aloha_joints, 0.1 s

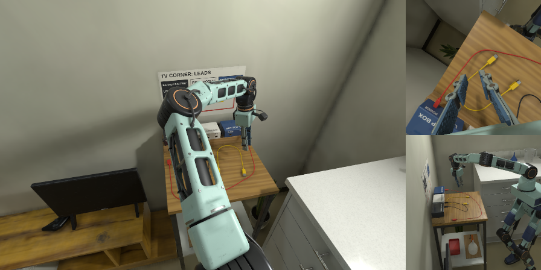R joints 9 67 -71 75 53 76 78, 425 -439 123, -15 -9 -98, -46 89 -1, 30. Torso joints 349. Base. Camera -8 88 697, 65 -43 -63, -55 -84 0
[0.153, 1.177, -1.231, 1.302, 0.917, 1.322, 1.366, 0.22, 0.349, 0.000, 0.000, 0.000]

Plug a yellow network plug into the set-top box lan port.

[0.145, 1.198, -1.261, 1.328, 0.946, 1.374, 1.619, 0.22, 0.350, 0.000, 0.000, 0.000]
